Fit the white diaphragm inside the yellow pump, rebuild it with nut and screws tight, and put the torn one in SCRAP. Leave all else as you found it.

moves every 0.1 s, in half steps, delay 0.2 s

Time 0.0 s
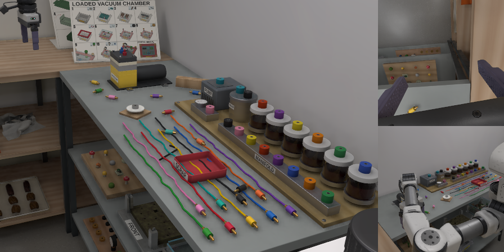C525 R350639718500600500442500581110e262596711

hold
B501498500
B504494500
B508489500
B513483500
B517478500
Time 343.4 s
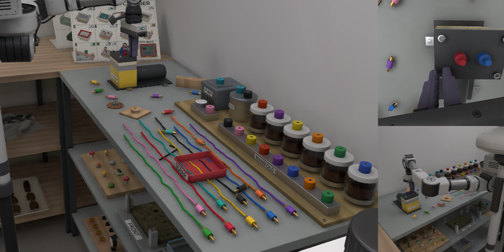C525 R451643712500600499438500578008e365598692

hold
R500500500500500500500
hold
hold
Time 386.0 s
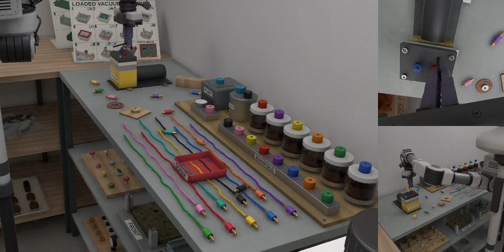C525 R445633714500600499579499438003e360580688

R495500518500462500500
R495500518500462500500
R493500517500460500500
R493500517500460500500
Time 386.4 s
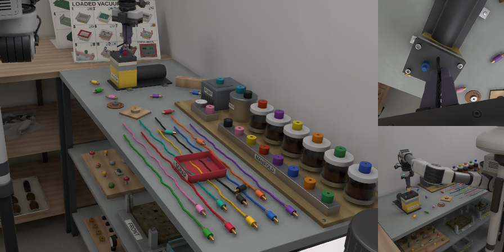C525 R444633718500600499593500464003e361579687

R495498518500462500500
R495500518500464500500
R496504516500464500500
R495506513500466500500
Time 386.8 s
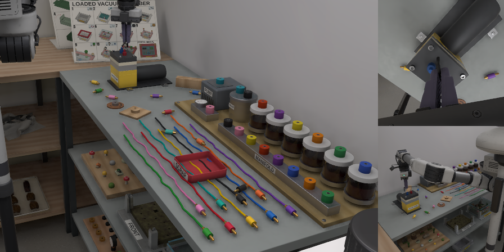C525 R443633722500600499600500493003e361578687

R498504508500480500500
R499500502
hold
hold
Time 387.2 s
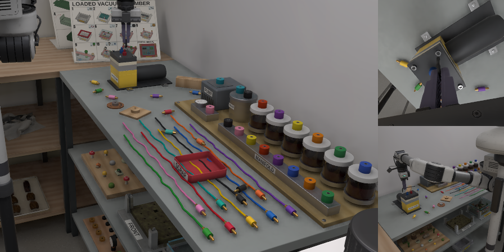C525 R442634725500600499599500515003e361577687

R498506504500504500500
R498512508500510500500
R499512506
R499510502
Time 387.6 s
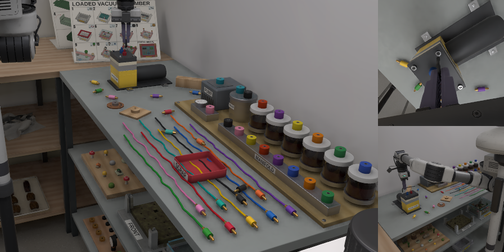C525 R442634725500600499599500514003e361578687

R500510500
R500508500
R498506499
R498504499500500500500
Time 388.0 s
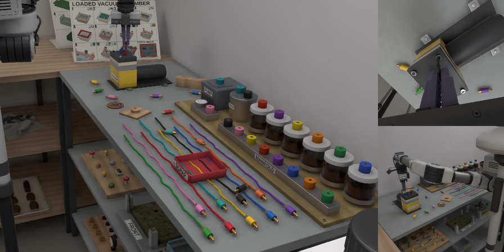C525 R442636726500600499599500511003e361579687

hold
hold
R498502499499510502500
R496502500499520502500
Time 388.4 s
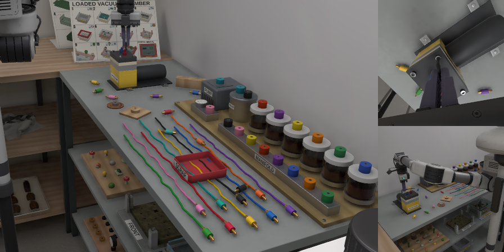C525 R442637726501600500599499511003e361579687

R494502499500528500500
R494502499500534500500
R493502501501538503500
R493502501501540503500
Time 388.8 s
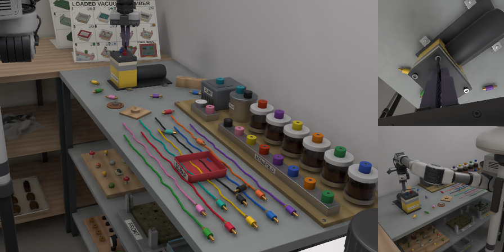C525 R441637726501600499600499499003e360580687

R493502501501540503500
R493502501502540501500
R493502501500540500500
R495502502499540502500
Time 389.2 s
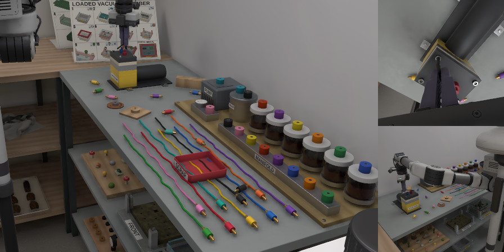C525 R440637726501600499595499469003e359581688

R494502503501540503500
R494502503502540501500
R494502503502540501500
R494502503502540501500
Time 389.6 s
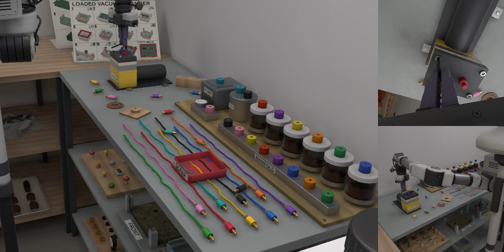C525 R439637727500600499585499448003e359582688

R494502503502542501500
R495502504502542501500
R495502504502542501500
R495502504502542501500
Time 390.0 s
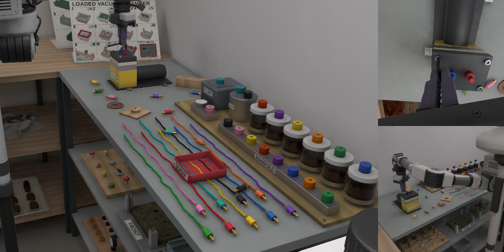C525 R438637727501600498569498427004e358584688

R495502504502536501500
R496502503503530499500
R496502503503520499500
hold
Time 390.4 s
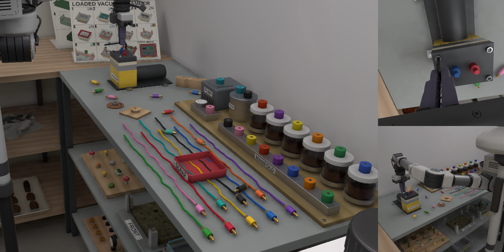C525 R437637728500600498549498413004e358585688

hold
R498502499502498501500
R499502497502490501500
R499502497502486501500
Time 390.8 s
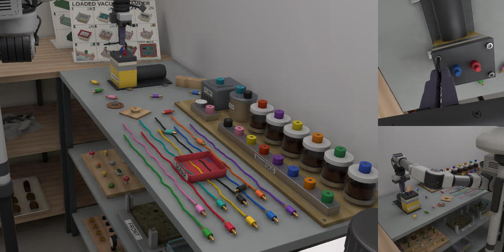C525 R437637729500600498543498410004e358585688

R501502498500484500500
R501500498500488500500
R501498498
R500494500
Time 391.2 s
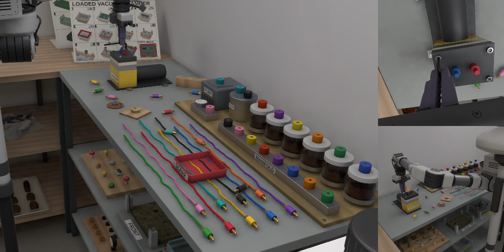C525 R437637728500600499553499415003e358584688

R500490500
R500492500
R500496500
hold
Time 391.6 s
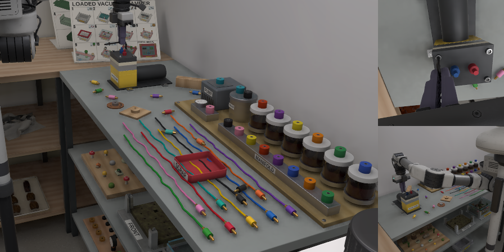C525 R437636728500600499554499416003e358584688

hold
R499486497500488500500
R501474494500476500500
R500474482500470500500
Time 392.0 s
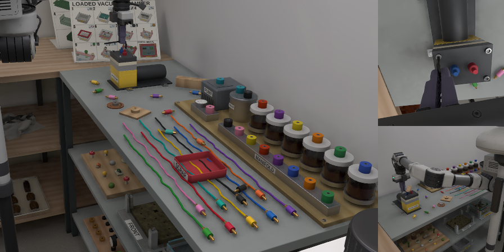C525 R437635728500600499555499417003e358583688

R501482471500466500500
R501490462500464500500e491490495
R502496461500464500500
R502500461498464499500
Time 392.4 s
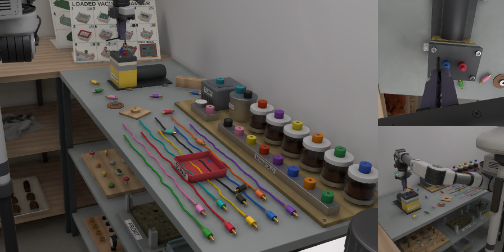C525 R438630723500600500573500432003e357580687

R502500458498464499500
R502500458500464500500
R503500459500464500500
R503500459497464501500
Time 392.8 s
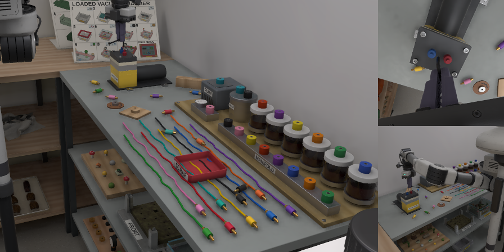C525 R438630713500600500591500458003e353577685

R503500459498462499500
R501502460500462500500e490500497
R500504462500464500500e491518504
R501514471500468500500e495516504
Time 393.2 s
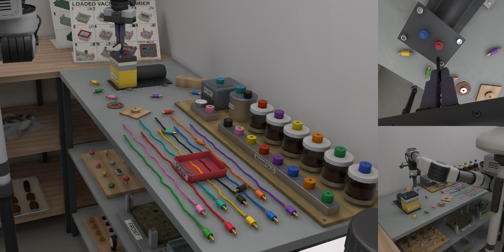C525 R439630705500600499598500481003e352574683

R502522483500474500500
R502516492497484501500
hold
R500500500500500500500
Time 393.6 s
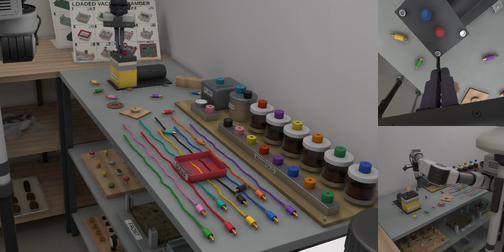C525 R439633700500600500600500503003e351576684

hold
R499500502
R499506506
R498512508
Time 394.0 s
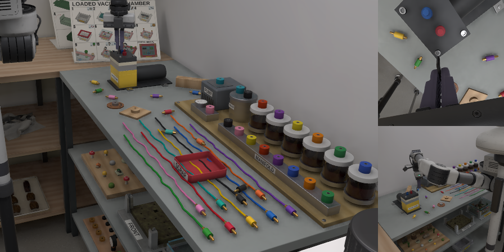C525 R439633700500600499600500504003e351577684

R499512506
R501510503
R500510500
R500510500
